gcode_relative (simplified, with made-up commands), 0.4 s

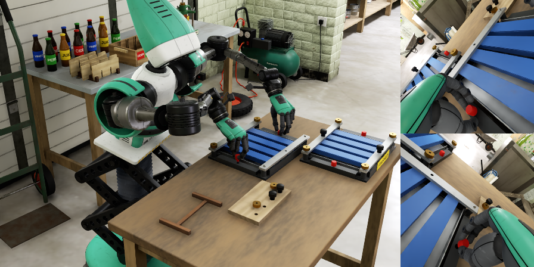R 408 5 55, 6 -2 -100, 97 -22 6, 8, tips 15 35 124, 24 57 125, 6 60 125, -10 43 56, -22 42 51. L 471 283 38, 6 -3 -100, -79 61 -7, 26, tips 15 -26 124, 24 -67 126, 6 -67 126, -10 -40 66, -22 -39 60. Base. Camera 995 -1469 940, -40 80 -45, 90 44 0

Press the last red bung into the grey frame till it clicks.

T1 G91 G1 X0.6 Y1.1 Z-6.3 A1.0 B1.0 C0.0 S0.0
T2 G91 G1 X-0.5 Y-0.7 Z26.2 A0.0 B0.0 C0.0 S33.7
T2 M100 (thumb) -0.2 3.9 0.0
T2 M100 (index) 0.0 -4.7 -1.0
T2 M100 (middle) 0.4 -3.8 -1.0
